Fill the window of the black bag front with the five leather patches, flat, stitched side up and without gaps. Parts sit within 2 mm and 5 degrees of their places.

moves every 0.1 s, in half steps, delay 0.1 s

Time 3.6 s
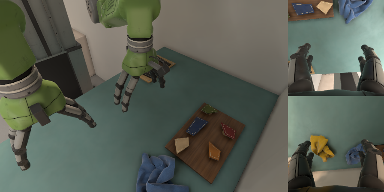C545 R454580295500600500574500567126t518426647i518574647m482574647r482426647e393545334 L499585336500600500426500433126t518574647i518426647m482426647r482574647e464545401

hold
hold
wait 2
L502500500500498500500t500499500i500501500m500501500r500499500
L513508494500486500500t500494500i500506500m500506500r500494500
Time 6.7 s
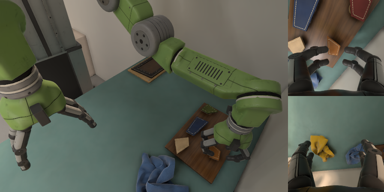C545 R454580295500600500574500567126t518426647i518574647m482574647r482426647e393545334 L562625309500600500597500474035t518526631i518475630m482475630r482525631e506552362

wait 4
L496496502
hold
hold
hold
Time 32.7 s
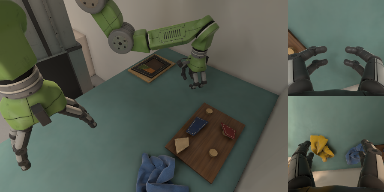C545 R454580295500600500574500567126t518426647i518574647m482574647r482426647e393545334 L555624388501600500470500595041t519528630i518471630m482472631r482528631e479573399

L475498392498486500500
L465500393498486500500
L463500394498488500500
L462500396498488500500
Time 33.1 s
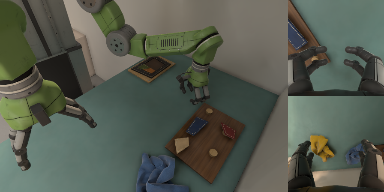C545 R454580295500600500574500567126t518426647i518574647m482574647r482426647e393545334 L550624365501600500462500592041t519528630i518471630m482472631r482528631e479573395

L458500396498488500500
L456500396498488500500
L458498396498488500500
L460500396498488502500
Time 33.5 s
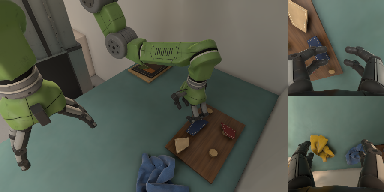C545 R454580295500600500574500567126t518426647i518574647m482574647r482426647e393545334 L541624344501600501454500589041t519528630i518471630m482472631r482528631e480573389

L462502398498488502500
L471504407498490500500
L477504420498490500500
L485504441
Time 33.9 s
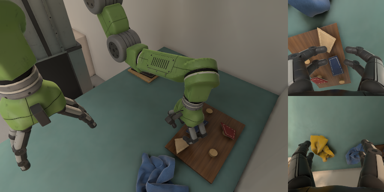C545 R454580295500600500574500567126t518426647i518574647m482574647r482426647e393545334 L535625324500600501447499585041t519528630i518471630m482472631r482528631e483571380

L491502461498496500500
L498500482
hold
L500500500498500500500
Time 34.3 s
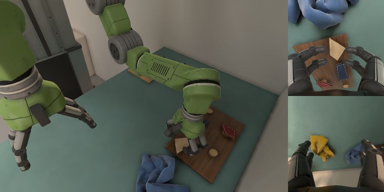C545 R454580295500600500574500567126t518426647i518574647m482574647r482426647e393545334 L534625319500600501445500584041t519528630i518471630m482472631r482528631e485570377

hold
hold
L498498502
L498500502
L498508502
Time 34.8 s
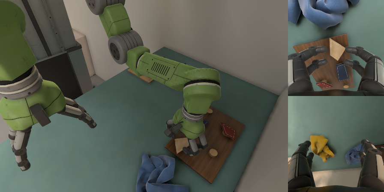C545 R454580295500600500574500567126t518426647i518574647m482574647r482426647e393545334 L534625319500600500445500584041t519528630i518471630m482472631r482528631e484570377

L498518500
L498522500
L498522500
L498516502
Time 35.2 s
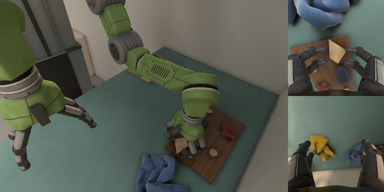C545 R454580295500600500574500567126t518426647i518574647m482574647r482426647e393545334 L534630318500600500445500584041t519528630i518471630m482472631r482528631e484570377

L498510500
hold
L498502502
hold
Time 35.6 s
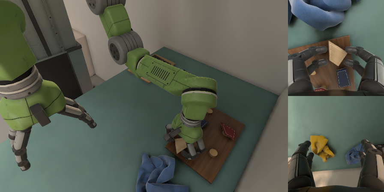C545 R454580295500600500574500567126t518426647i518574647m482574647r482426647e393545334 L534631318500600500445500584041t519528630i518471630m482472631r482528631e484570377

hold
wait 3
Lt500494500i500505500m500505500r500495500
hold
Lm500505500r500495500
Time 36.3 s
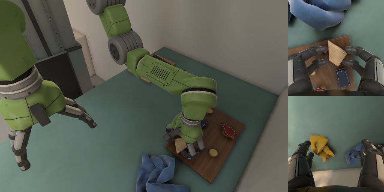C545 R454580295500600500574500567126t518426647i518574647m482574647r482426647e393545334 L534631318500600500445500584034t519524630i518475630m482475631r482525631e484571377

Li500505500m500505500r500495500
Li500505500m500502500r500499500
Lt500503500i500501500r500498499
Lt500500499i500503498m500504498r500494497
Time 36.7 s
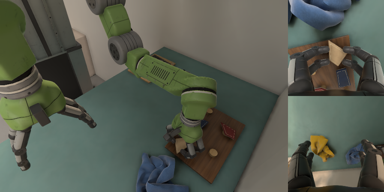C545 R454580295500600500574500567126t518426647i518574647m482574647r482426647e393545334 L534631318500600500445500584030t519523631i518477631m482477631r482524631e484570377

Lt500498498i500507497m500507497r500491496
hold
Lm500507497
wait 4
L498484502t499499500i500505498m500506498r500492497
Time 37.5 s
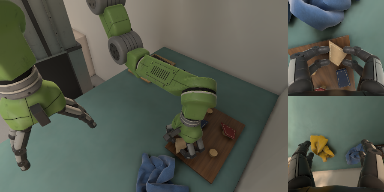C545 R454580295500600500574500567126t518426647i518574647m482574647r482426647e393545334 L534631318500600500445500584030t519523630i518478630m482477630r482524631e484571377

L498472504500502500500t499500500i500504498m500504498r500493497
L505462522500510500500
L509462545500522500500t500499499m500505498
L517476577500538500500
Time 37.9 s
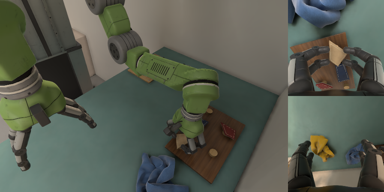C545 R454580295500600500574500567126t518426647i518574647m482574647r482426647e393545334 L535625323500600500452500587030t518524630i518478630m482477630r482524631e483571380

L528490597500548500500t500498499i500505499m500506498r500492497
L535500607502552500500t500497499i500505498m500507497r500491496
L539500606502554500500
L539500606502556500500i500506498
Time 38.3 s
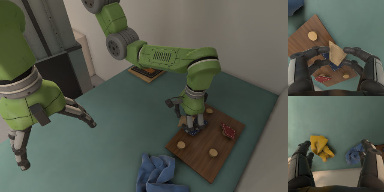C545 R454580295500600500574500567126t518426647i518574647m482574647r482426647e393545334 L542624343500600499485501599030t518524630i518478630m482477630r482524631e480572389

L538500604502556500500
L538500604502554498500
L539498606502554498500
L535498609502556498500
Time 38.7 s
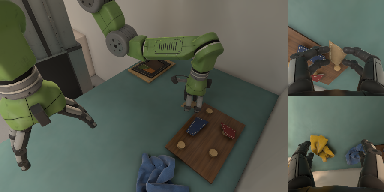C545 R454580295500600500574500567126t518426647i518574647m482574647r482426647e393545334 L550624365500600499524501597030t518523630i518478630m482477630r482524631e479572395

L531498609502556500500
L525500610502554500500t500498499
L519500611502554498500
L511500611502554498500
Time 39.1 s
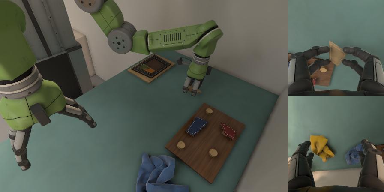C545 R454580295500600500574500567126t518426647i518574647m482574647r482426647e393545334 L555624387500600499559501581029t518523630i518478630m482477630r482524631e479571399

L501498613502554498500
L489498612502554500500
L477500609504556500500
L462500605504556498500
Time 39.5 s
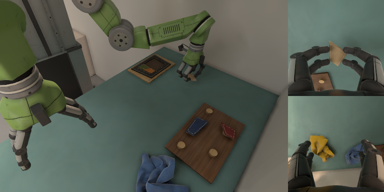C545 R454580295500600500574500567126t518426647i518574647m482574647r482426647e393545333 L554624410500600499585500552029t518523630i518478630m482477630r482524631e477570403

L449500601502554498500
L439498596502554500500
L430500589502556500500
L421506580504556500500
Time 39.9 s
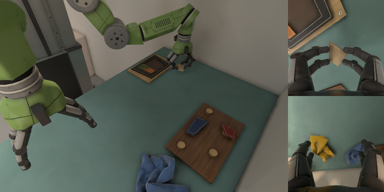C545 R454580295500600500574500567126t518426647i518574647m482574647r482426647e393545333 L542624429501600498599499516029t518523630i518478630m482477630r482524631e470570404

L416514572504554500500
L418524560502548500500
L427532549502542500500
L445528533502530500500
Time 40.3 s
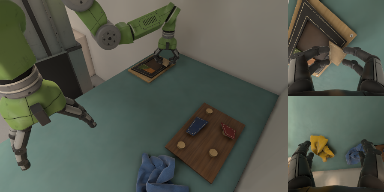C545 R454580295500600500574500567126t518426647i518574647m482574647r482426647e393545333 L526628442502600499598498481029t518523630i518478630m482477630r482524631e461569400

L464520520502520502500
L481510510502510502500
L490504503
L496500500
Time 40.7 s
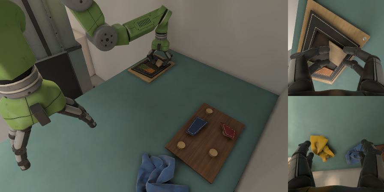C545 R454580295500600500574500567126t518426647i518574647m482574647r482426647e393545334 L521631444501600499596499472029t518523630i518478630m482477630r482524631e459569398

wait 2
L498500500500498500500
L498504500500496502500
L498506500
L498508500
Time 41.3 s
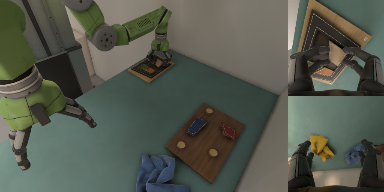C545 R454580295500600500574500567126t518426647i518574647m482574647r482426647e393545334 L521632444500600500597500474029t518523630i518478630m482477630r482524631e460570398

L498508500
L500506500
hold
L502500500
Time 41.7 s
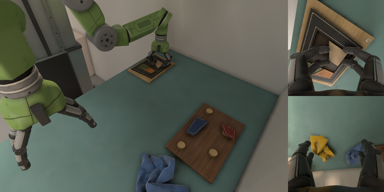C545 R454580295500600500574500567126t518426647i518574647m482574647r482426647e393545334 L521633445500600500597500474030t518523630i518478630m482477630r482524631e460570399

L504500500
L504500500
hold
hold
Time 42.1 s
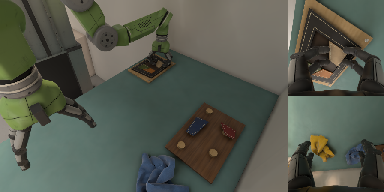C545 R454580295500600500574500567126t518426647i518574647m482574647r482426647e393545334 L522633444500600500597500474030t518523630i518478630m482477630r482524631e460570399

L498502502
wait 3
L498500500t500499500i499503499m499504499r499495499
Lt500500501i500501500m500501500r500499500
Lt500501500i500499500m500499500r500501500
L500500500t500502500i500498500m500498500r500502500
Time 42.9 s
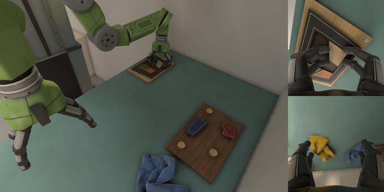C545 R454580295500600500574500567126t518426647i518574647m482574647r482426647e393545334 L522633445500600499597500474030t518523630i518478630m482477631r482525631e460570399

hold
Li500498500m500498500r500502500
Lt500501500r500502501
hold
Lr500502501
hold
Lr500503501
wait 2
L498486500t500499500i500501500m500501500r500501501
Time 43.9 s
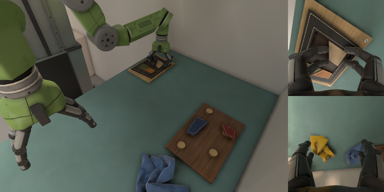C545 R454580295500600500574500567126t518426647i518574647m482574647r482426647e393545334 L522633445500600500597500474035t518526630i518475631m482474631r482527631e460570399

L502470498
L514454486500498500500i500499500r500498500
L531450468500494500500i500499500r500497499
L550466448500490500500
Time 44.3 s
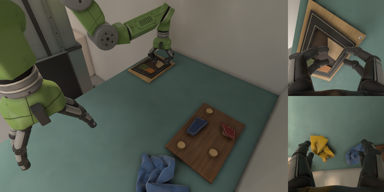C545 R454580295500600500574500567126t518426647i518574647m482574647r482426647e393545334 L525625442500600500597500476034t518525630i518475631m482475630r482527632e461568400

L564486430500488500500
L567498418500488500500
L564500414500488500500t500500501
L560500412498488498500
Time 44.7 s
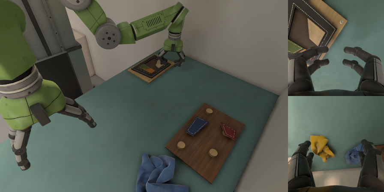C545 R454580295500600500574500567126t518426647i518574647m482574647r482426647e393545334 L538624426500600501599501484034t518525630i518475631m482475630r482525631e465569402

L558498411498488498500
L554500407498488498500m500499500
L551500405498486498500
L549500404498486498500
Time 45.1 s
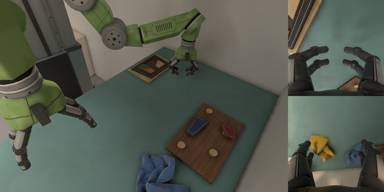C545 R454580295500600500574500567126t518426647i518574647m482574647r482426647e393545334 L550624407500600501600500493034t518525631i518475631m482475631r482525631e473570402

L547498402498488500500
L543498402498488500500
L541498403498486498500
L539498401498486498500
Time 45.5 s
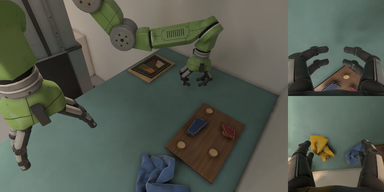C545 R454580295500600500574500567126t518426647i518574647m482574647r482426647e393545334 L559624387500600501600500502034t518525631i518475631m482474631r482525631e484569398

L539498399498488498500
L539498399498488498500
L537498401498488498500
L537498401498488498500
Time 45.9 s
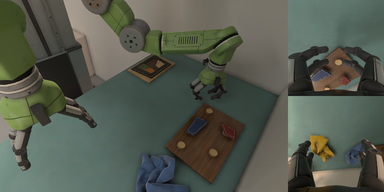C545 R454580295500600500574500567126t518426647i518574647m482574647r482426647e393545334 L568624366500600501599500511034t518525631i518475631m482474631r482525631e495566391

L537498399498488498500
L537498399498486498500
L535500401498486500500
L532502412498488500500
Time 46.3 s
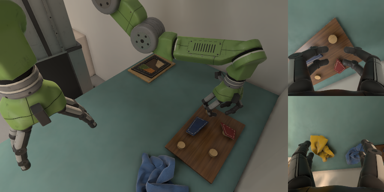C545 R454580295500600500574500567126t518426647i518574647m482574647r482426647e393545334 L575624345499600501598500520034t518525631i518475631m482474631r482525631e507560380

L530502426498492498500
L522502447498494498500
L514500466498496498500
L506500483
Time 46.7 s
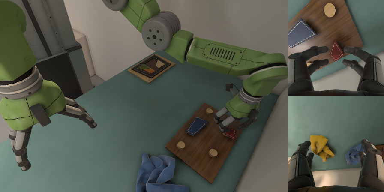C545 R454580295500600500574500567126t518426647i518574647m482574647r482426647e393545334 L580625333499600500597501525034t518525631i518475631m482474631r482525631e514552372

L501498494500498498500
hold
L498498502
hold
hold
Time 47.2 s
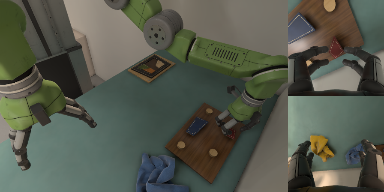C545 R454580295500600500574500567126t518426647i518574647m482574647r482426647e393545334 L581625332500600500597500526034t518525631i518475631m482474631r482525631e515552371

hold
hold
L496498502
L496496502
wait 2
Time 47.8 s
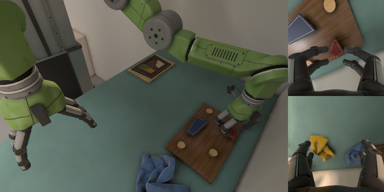C545 R454580295500600500574500567126t518426647i518574647m482574647r482426647e393545334 L581625333500600500597500526034t518525631i518475631m482474631r482525631e515552371

hold
L496510500
L496520498
L496524498
L498520498
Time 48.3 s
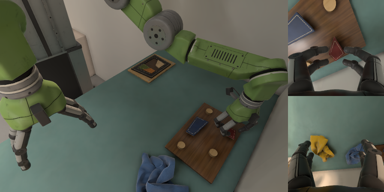C545 R454580295500600500574500567126t518426647i518574647m482574647r482426647e393545334 L580628332500600500597500526034t518525631i518475631m482474631r482525631e515552371

L496516500
L496508500
L496504500
hold
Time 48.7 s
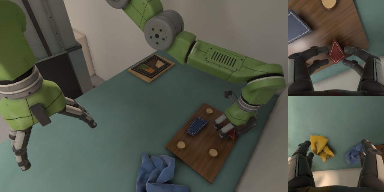C545 R454580295500600500574500567126t518426647i518574647m482574647r482426647e393545334 L580631332500600500597500526034t518525631i518475631m482474631r482525631e515552371

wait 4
L498498500
hold
hold
Lt500495500i500505500m500505500r500495500
L500498500
Li500505500m500505500r500495500
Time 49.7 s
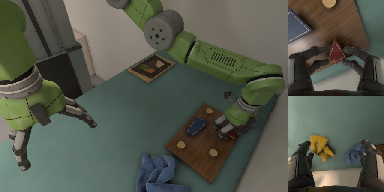C545 R454580295500600500574500567126t518426647i518574647m482574647r482426647e393545334 L580631332500600500597500526028t518521631i518478631m482477631r482522631e516552371

Lt500497500i500505500m500505500r500495500
Li500505500m500505500r500495500
Lt500502499i500502499m500502499r500498499
Lt500499498i500505497m500505497r500494497
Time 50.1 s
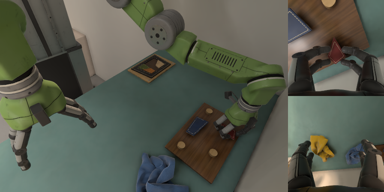C545 R454580295500600500574500567126t518426647i518574647m482574647r482426647e393545334 L581631332500600500597500526025t518521631i518480631m482480632r482520632e516551370

Lt500497497i500508496m500508496r500492495
Lt500497498i500506497m500505497r500493496
hold
hold
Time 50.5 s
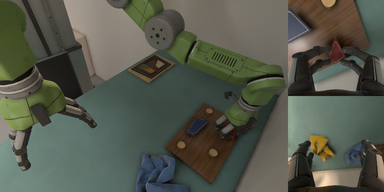C545 R454580295500600500574500567126t518426647i518574647m482574647r482426647e393545334 L581631332500600500597500526025t518522630i518480631m482480630r482520631e516551370

L496484502
L496470504500498500500
L492462521498486500500
L485464544498474500500i500507497m500506498r500493497
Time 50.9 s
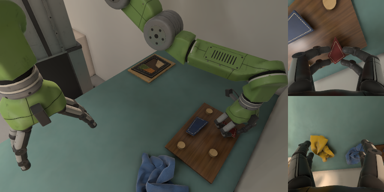C545 R454580295500600500574500567126t518426647i518574647m482574647r482426647e393545334 L580627333500600500596500529026t518522630i518480631m482480630r482520631e514553372

L477476575498456498500
L471490596498442498500
L466498607498434500500
L466500607498434500500
